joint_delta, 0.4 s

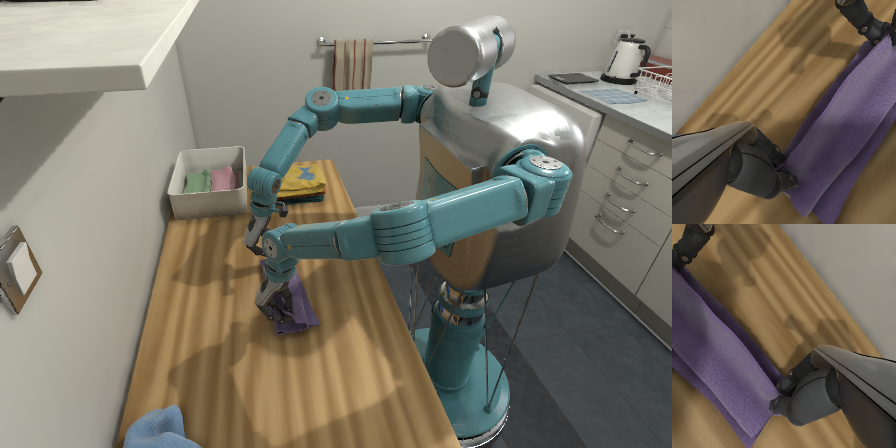R joints 99 17 -119 69 95 -57 44, 559 -121 44, -46 -6 -89, 88 12 -46, 0, tips 16 41 123, 22 50 126, 4 45 123. L joints 100 18 -119 73 92 -56 48, 548 112 42, -45 6 -89, -88 12 46, 0, tips 15 -41 124, 22 -51 126, 3 -50 127. Torso joints 275. Base. Camera 604 815 772, -20 -80 -56, -97 24 0

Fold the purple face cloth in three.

R481480512445528474453501t505537479i495470483m502490494 L483481512449531473457500t505461476i496529484m503517490
